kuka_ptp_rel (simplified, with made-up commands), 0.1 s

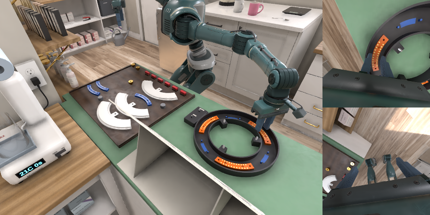R joints 119 18 -92 90 -62 97 -107, 415 -28 233, 0 0 -100, 0 -100 0, 110. L joints 93 140 -88 54 86 -91 16, -178 746 36, 0 2 -100, 98 21 0, 25. Torso joints 303. Base. Camera 192 1206 559, 1 -76 -65, -100 4 -5

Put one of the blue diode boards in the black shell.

L: PTP_REL {A1 -0.73, A2 1.54, A3 1.16, A4 5.40, A5 0.53, A6 -1.16, A7 0.70}
